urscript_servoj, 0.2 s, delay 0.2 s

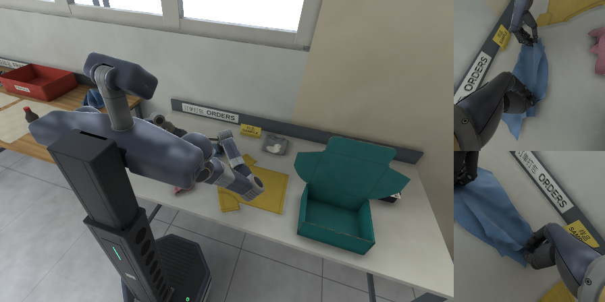R joints 47 49 -81 92 37 -61 19, 546 -134 14, 2 1 -100, 93 37 2, 1, tips 16 39 123, 21 54 124, 4 57 124, -13 52 121, -28 54 109. L joints 44 44 -73 90 58 -66 -23, 503 87 15, 0 -2 -100, -57 82 -2, 0, tips 13 -43 124, 21 -50 125, 4 -50 125, -13 -47 122, -28 -49 109. Torso joints 546. Base. Camera -417 -473 923, 72 22 -66, 33 -94 4
servoj([0.8202, 0.8493, -1.4145, 1.5980, 0.6448, -1.0646, 0.3268]) # right
rq_move(252) # right
set_thumb([0.016, 0.039, 0.123]) # right
set_index([0.021, 0.054, 0.124]) # right
set_middle([0.004, 0.057, 0.124]) # right
set_ring([-0.013, 0.052, 0.121]) # right
set_little([-0.028, 0.054, 0.109]) # right
servoj([0.7685, 0.7684, -1.2773, 1.5686, 1.0045, -1.1575, -0.4069]) # left
rq_move(255) # left
set_thumb([0.013, -0.043, 0.124]) # left
set_index([0.021, -0.050, 0.125]) # left
set_middle([0.004, -0.050, 0.125]) # left
set_ring([-0.013, -0.047, 0.122]) # left
set_little([-0.028, -0.049, 0.109]) # left
set_torso([0.546])
set_base([0.000, 0.000, 0.0000])

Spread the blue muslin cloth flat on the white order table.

servoj([0.8196, 0.8480, -1.4162, 1.5942, 0.6442, -1.0636, 0.3255]) # right
rq_move(255) # right
set_thumb([0.016, 0.042, 0.122]) # right
set_index([0.021, 0.051, 0.123]) # right
set_little([-0.028, 0.055, 0.109]) # right
servoj([0.7633, 0.7812, -1.2704, 1.5614, 1.0324, -1.1685, -0.4354]) # left
set_thumb([0.015, -0.035, 0.124]) # left
set_index([0.021, -0.060, 0.126]) # left
set_middle([0.004, -0.060, 0.125]) # left
set_ring([-0.014, -0.062, 0.123]) # left
set_little([-0.030, -0.061, 0.111]) # left
